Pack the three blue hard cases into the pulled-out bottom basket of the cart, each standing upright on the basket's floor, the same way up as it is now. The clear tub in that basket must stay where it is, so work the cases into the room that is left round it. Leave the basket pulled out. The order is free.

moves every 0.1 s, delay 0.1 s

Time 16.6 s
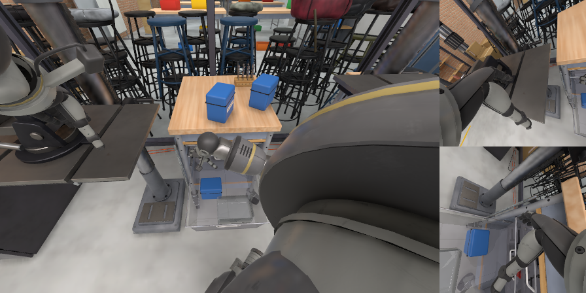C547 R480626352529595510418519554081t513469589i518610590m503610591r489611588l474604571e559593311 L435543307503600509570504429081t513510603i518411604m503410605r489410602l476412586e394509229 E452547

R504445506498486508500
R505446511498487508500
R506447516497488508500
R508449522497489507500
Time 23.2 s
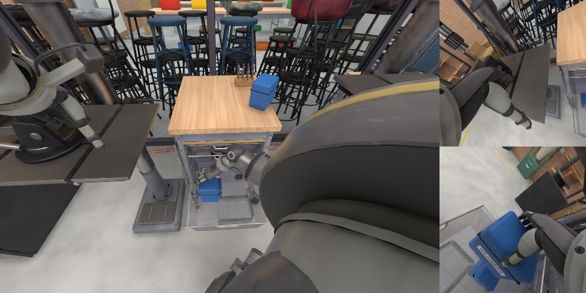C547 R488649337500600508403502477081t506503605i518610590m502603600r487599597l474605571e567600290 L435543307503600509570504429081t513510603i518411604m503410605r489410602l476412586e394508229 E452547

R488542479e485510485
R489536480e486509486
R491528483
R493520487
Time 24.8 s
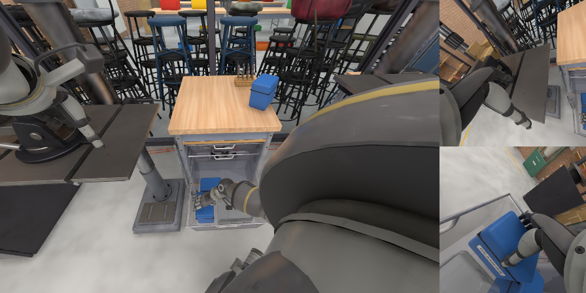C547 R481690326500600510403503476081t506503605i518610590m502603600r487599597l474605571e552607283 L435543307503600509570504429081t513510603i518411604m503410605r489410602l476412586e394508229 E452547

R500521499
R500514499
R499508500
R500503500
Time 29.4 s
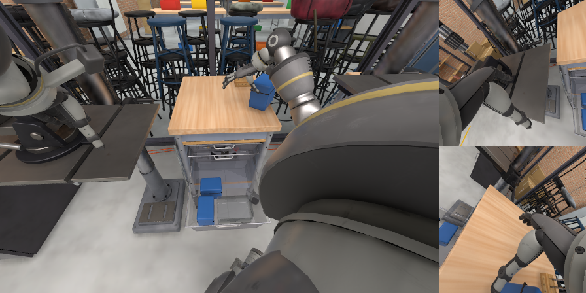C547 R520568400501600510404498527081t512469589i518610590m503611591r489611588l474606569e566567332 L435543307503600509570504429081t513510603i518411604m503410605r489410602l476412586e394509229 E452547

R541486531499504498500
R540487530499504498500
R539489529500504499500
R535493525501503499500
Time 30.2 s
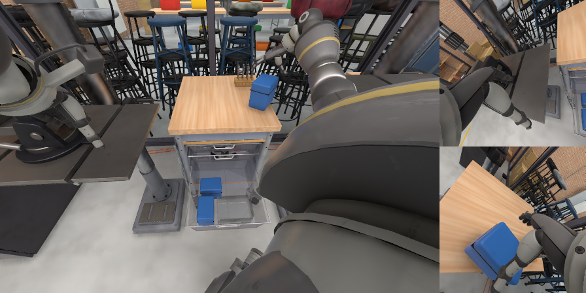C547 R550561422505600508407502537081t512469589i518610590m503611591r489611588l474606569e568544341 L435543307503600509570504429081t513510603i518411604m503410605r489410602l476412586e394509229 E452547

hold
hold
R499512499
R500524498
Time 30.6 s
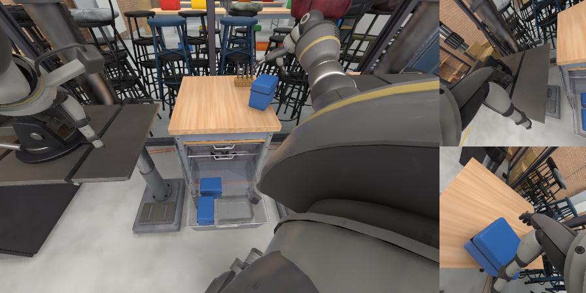C547 R552562424505600508407502537081t512469589i518610590m503611591r489611588l474606569e567543341 L435543307503600509570504429081t513510603i518411604m503410605r489410602l476412586e394509229 E452547

R500527499
R500521500
R500512499
hold
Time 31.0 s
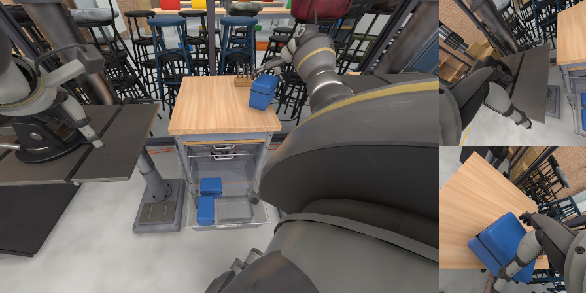C547 R552572423505600508407502537081t512469589i518610590m503611591r489611588l474606569e568548340 L435543307503600509570504429081t513510603i518411604m503410605r489410602l476412586e394509229 E452547

hold
hold
Rt495502503m500495507r498495506
Rt488513509m500493507r499492507
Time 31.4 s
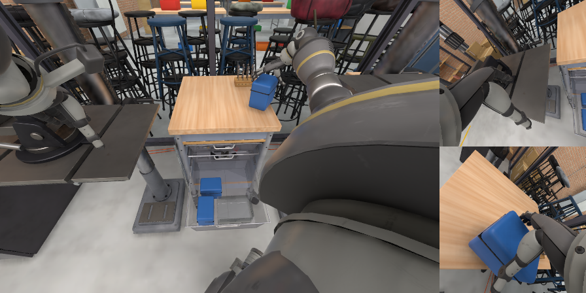C547 R552573423505600508407502537081t512469589i517611590m503611591r489611588l474606569e569549339 L435543307503600509570504429081t513510603i518411604m503410605r489410602l476412586e394509229 E452547

Rt490521512m500487507r499484508
Rt495521510m500483506r499483508
Rt502527507m500493505r498483506
Rt505537505r500500502
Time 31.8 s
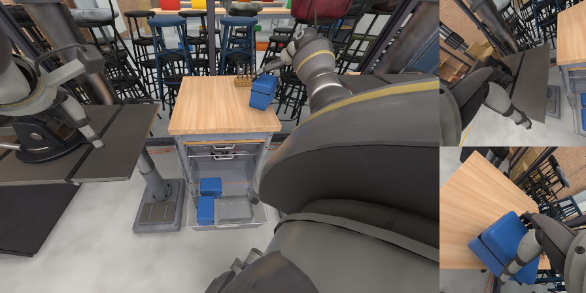C547 R552573423505600508407502537081t502487601i517610590m503600599r488598597l474606569e569549339 L435543307503600509570504429081t513510603i518411604m503410605r489410602l476412586e394509229 E452547

Rt503544502m500492505r502495504
Rt500541501m501482504r503482505
Rt498532500m501477505r503474506
Rt499528499i501498501
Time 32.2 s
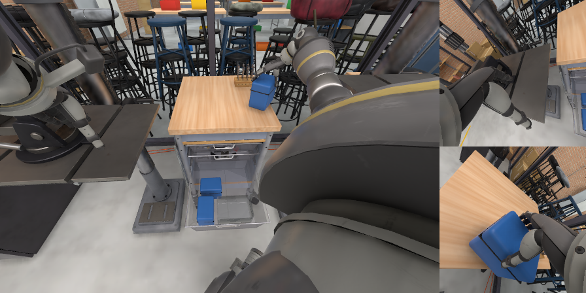C547 R552572423505600508407502537081t505504605i517611589m502604600r487602597l474606569e569549339 L435543307503600509570504429081t513510603i518411604m503410605r489410602l476412586e394509229 E452547

Ri500499500
Rt500531500m501480504r502479505
R499501500m501481504
R493498496500501500500m501483504
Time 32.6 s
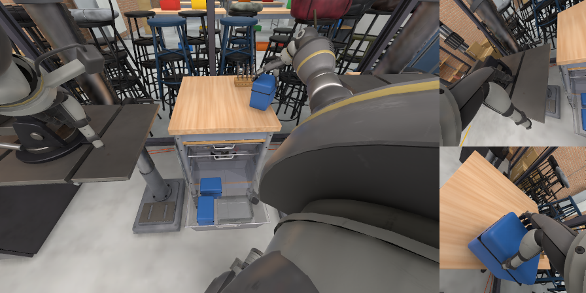C547 R552572423505600508407501537081t504501604i518609590m503600601r487597598l474606569e569549339 L435543307503600509570504429081t513510603i518411604m503410605r489410602l476412586e394509229 E452547

R487495492
R480491486500501500500
R474486481500501500500
R468482475500501501500
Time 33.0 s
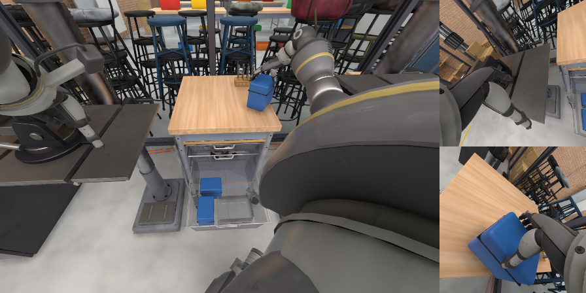C547 R547571420505600508408501538081t506501604i518610590m502600601r487597598l474606569e570553337 L435543307503600509570504429081t513510603i518411604m503410605r489410602l476412586e394508229 E452547

R463482471499500502500
R461484469499499503500
R460485468499498504500
R460486467498497505500
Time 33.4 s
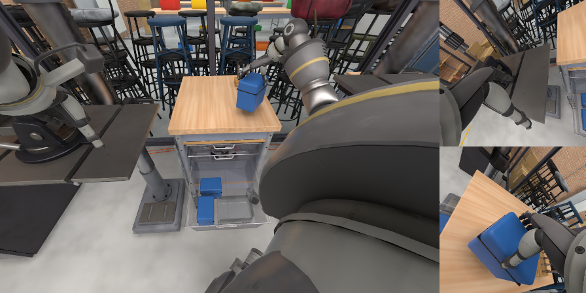C547 R532565408503600507408500539081t506501604i518610590m502600601r487597598l474606569e570560334 L435543307503600509570504429081t513510603i518411604m503410605r489410602l476412586e394508229 E452547

R460486466498496505500e488516498
R461488465498496505500
R462489465498496505500
R463491463498496506500e500506496
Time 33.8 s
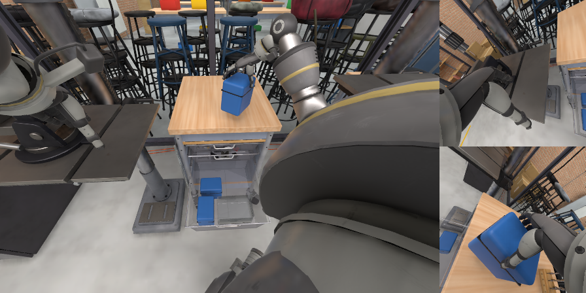C547 R515559394496600504406495534081t506501604i518610590m502600601r487597598l474606569e566566333 L435543307503600509570504429081t513510603i518411604m503410605r489410602l476412586e394508229 E452547

R464493461498497506500e502506495
R468497460498498505500
R470501459498498504500
R477507457498499504500
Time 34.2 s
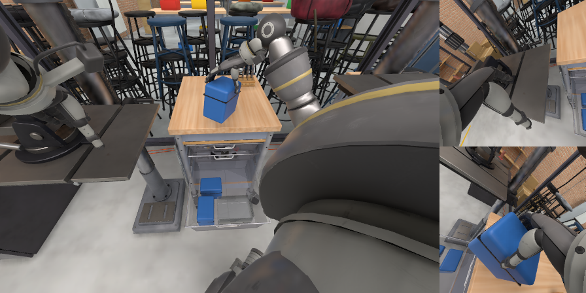C547 R500557377489599501405489530081t506501604i518610590m502600601r487597598l474606569e565570331 L435543307503600509570504429081t513510603i518411604m503410605r489410602l476412586e394508229 E452547

R485513455498501504500
R495522458498503503500
R503528464499504502500
R511534471500505501500e509532457
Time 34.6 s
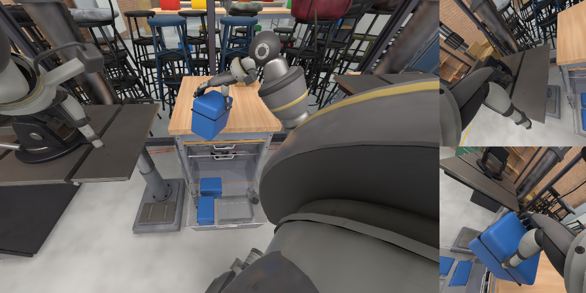C547 R493563359484599498406485532081t506501604i518610590m502600601r487597598l474606569e565580323 L435543307503600509570504429081t513510603i518411604m503410605r489410602l476412586e394508229 E452547

R516538476500507500500e511531451
R520542481500509499500e512528445
R522545486500511499500e512523442
R522546491501512498500e510518442
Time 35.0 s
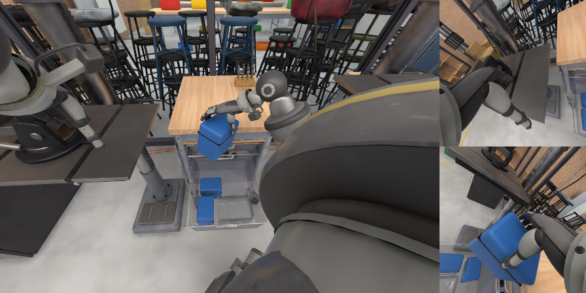C547 R499580348483599500410485541081t506501604i518610590m502600601r487597598l474606569e569593302 L435543307503600509570504429081t513510603i518411604m503410605r489410602l476412586e394509229 E452547

R521547495501514497500e507514446
R520547500501515496500e502511451
R518548503501516495500
R516548506501517495500
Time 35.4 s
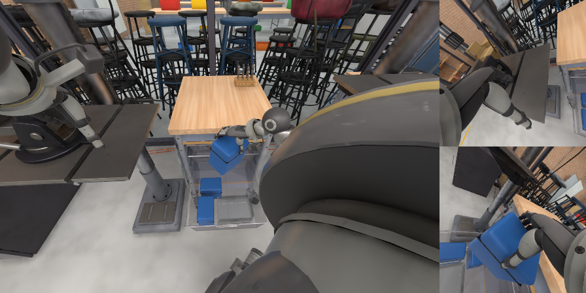C547 R508600346487599503420488558081t506501604i518610590m502600601r487597598l474606569e572600279 L435543307503600509570504429081t513510603i518411604m503410605r489410602l476412586e394509229 E452547

R514548508500518495500
R512547511500518495500e490506479
R510547513500517495500e494503488
R509547514500517494500e498501497
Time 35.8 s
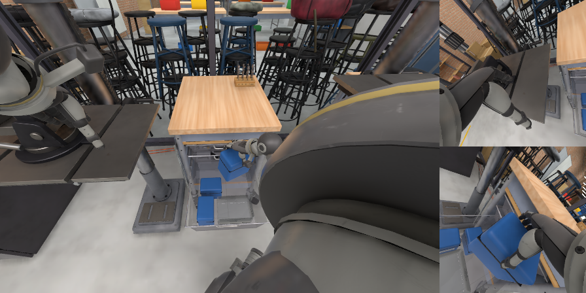C547 R515622350496600505437493577081t506501604i518610590m502600601r487597598l474606569e569603266 L435543307503600509570504429081t513510603i518411604m503410605r489410602l476412586e394509229 E452547

R509547514500517494500e498501503
R508548515499516495500e493503506
R506549516499514496500e489504510
R505548516499513497500e487505512
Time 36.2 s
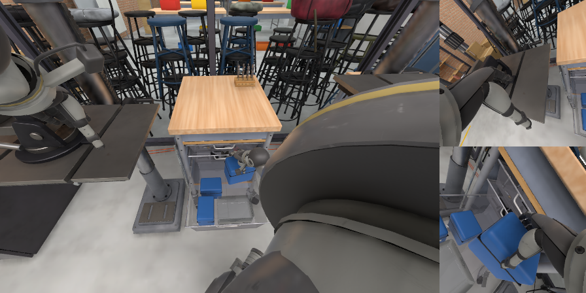C547 R519643356505600503457499590081t506501604i518610590m502600601r487597598l474606569e567603266 L435543307503600509570504429081t513510603i518411604m503410605r489410602l476412586e394509229 E452547

R506548515499511497500e482507511
R504544513500509497500e479508509
R501539510500506498500e485505511
R501531506500504499500e494501512
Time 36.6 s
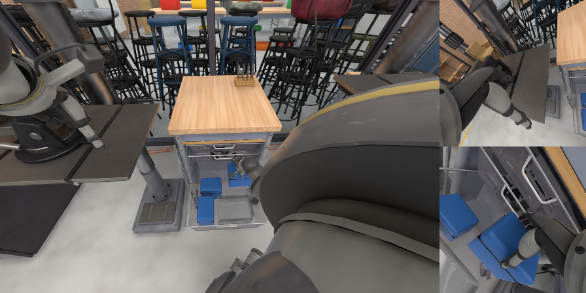C547 R521664362509600501473502596081t506501604i518610590m502600601r487597598l474606569e560606271 L435543307503600509570504429081t513510603i518411604m503410605r489410602l476412586e394508229 E452547

R502522504e497500509
R501511501501501500500e497500503
hold
hold
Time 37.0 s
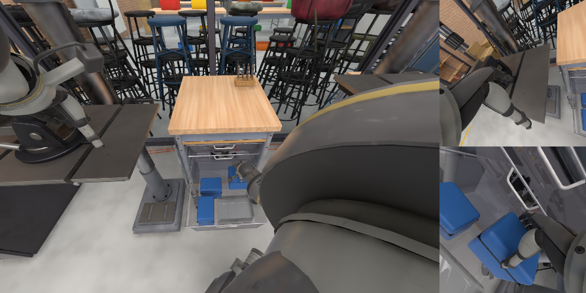C547 R522674364510599500477502597081t506501604i518610590m502600601r487597598l474606569e557606275 L435543307503600509570504429081t513510603i518411604m503410605r489410602l476412586e394508229 E452547

hold
hold
hold
R499506502501499501500
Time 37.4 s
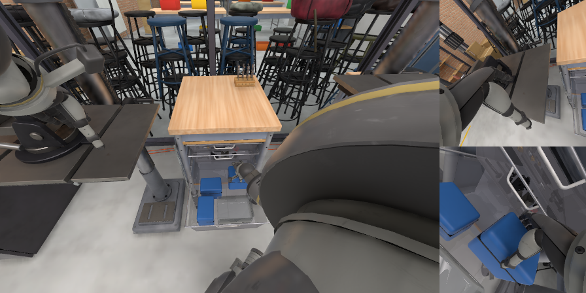C547 R521675364510600500477502597081t506501604i518610590m502600601r487597598l474606569e557607275 L435543307503600509570504429081t513510603i518411604m503410605r489410602l476412586e394509229 E452547

R499516504501498502500
R499528503
R499535501
R499539499
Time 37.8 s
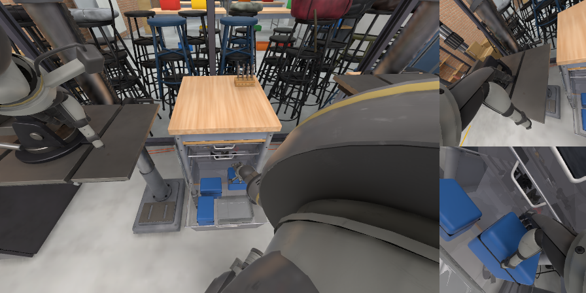C547 R521681365508600501475501597081t506502604i518610590m502600601r487597598l474606569e555607277 L435543307503600509570504429081t513510603i518411604m503410605r489410602l476412586e394509229 E452547

R500537500
R500530500
R500521500
R500513500
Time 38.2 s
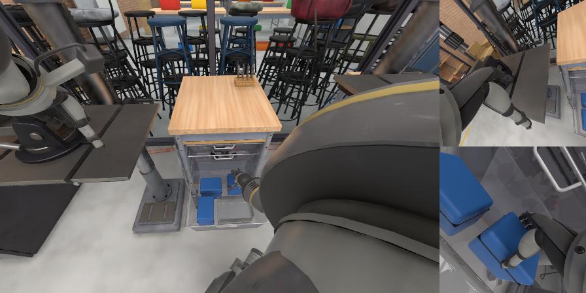C547 R521698365508600501475501597081t506501604i518610590m502600601r487597598l474606569e547607283 L435543307503600509570504429081t513510603i518411604m503410605r489410602l476412586e394508229 E452547

R500508500
hold
R500501499500499500500
hold
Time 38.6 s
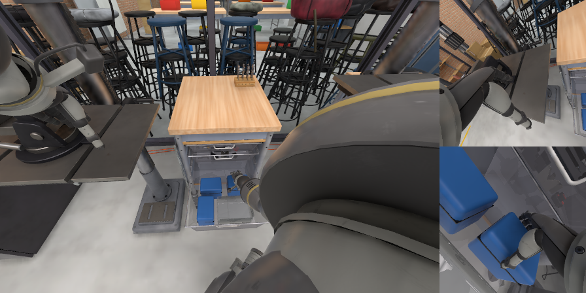C547 R521702366508600501475501597081t506501604i518610590m502600601r487597598l474606569e544607286 L435543307503600509570504429081t513510603i518411604m503410605r489410602l476412586e394509229 E452547

hold
R500502500t498523501m501487503r502486504
Rt499508501m500496502r501495502
Rt500499500m500501500r500501500
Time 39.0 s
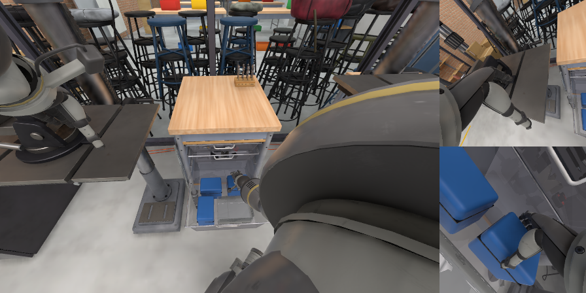C547 R521702366508600501474501597081t506501604i518610590m502600601r487597598l474606569e545607287 L435543307503600509570504429081t513510603i518411604m503410605r489410602l476412586e394509229 E452547

R500500500
R500492499t500499499m500500499r500500499
R500483499t499500500m500501499r500500499
R500472497t499495498m500503497r500503497
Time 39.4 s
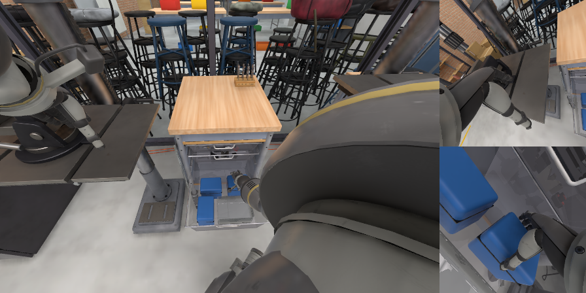C547 R521701365508600501474501597081t506499604i518610590m502602601r486599597l474606569e546607286 L435543307503600509570504429081t513510603i518411604m503410605r489410602l476412586e394509229 E452547

R500465495t501484494m501507493r501509493
R500463491t504478490m501508491r502509493
R500463486t506479490m501507493r502509493
R499463477t505486492m501503496r502505496e527495474
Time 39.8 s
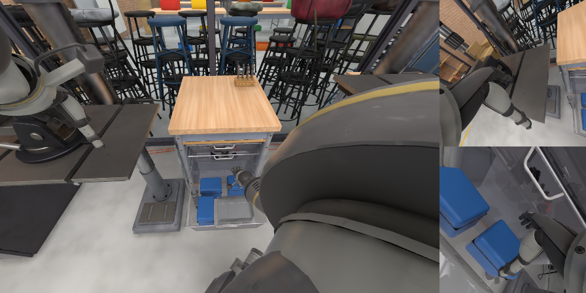C547 R521687363508600501474501597081t507486599i518610590m503608594r487606591l474606569e554607277 L435543307503600509570504429081t513510603i518411604m503410605r489410602l476412586e394509229 E452547

R498462470t505491494e527493472
R498461468t502495496e528490474
R497460470e527488479
R498464475t501498498e522489483
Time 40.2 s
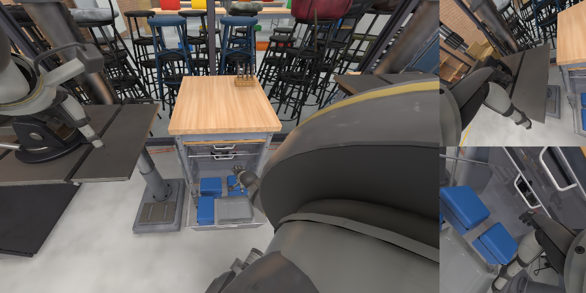C547 R520671352508600501474501597081t512471591i518610590m504611591r489611587l474606569e565604265 L435543307503600509570504429081t513510603i518411604m503410605r489410602l476412586e394508229 E452547

R498468480e514492484
R499475485e508495488
R500481490e507496492
R500490495
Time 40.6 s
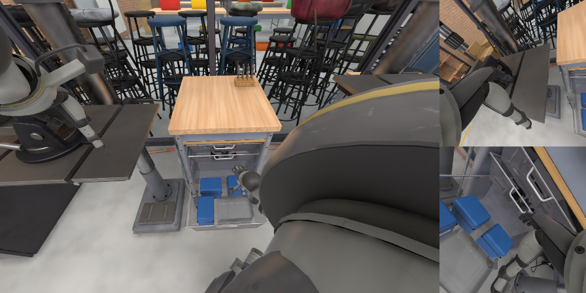C547 R520657343508600501474501597081t513469589i518610590m504611590r489611587l474606569e572601259 L435543307503600509570504429081t513510603i518411604m503410605r489410602l476412586e394509229 E452547

hold
hold
hold
hold
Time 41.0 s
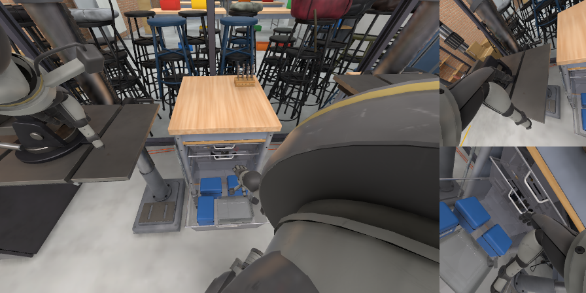C547 R520654341508600501474501597081t513469589i518610590m504611590r489611587l474606569e573600258 L435543307503600509570504429081t513510603i518411604m503410605r489410602l476412586e394509229 E452547

hold
hold
hold
hold
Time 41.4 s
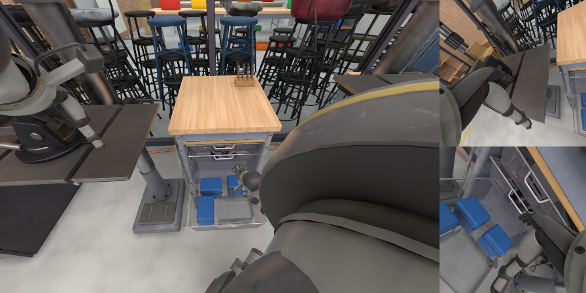C547 R520655341508600501474501597081t513469589i518610590m504611590r489611587l474606569e573600258 L435543307503600509570504429081t513510603i518411604m503410605r489410602l476412586e394509229 E452547

hold
hold
hold
hold
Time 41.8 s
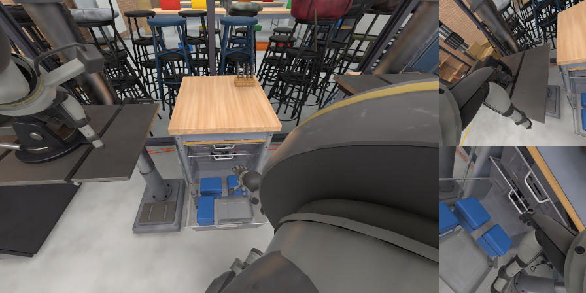C547 R520655341508600501474501597081t513469589i518610590m504611590r489611587l474606569e573600258 L435543307503600509570504429081t513510603i518411604m503410605r489410602l476412586e394509229 E452547

done
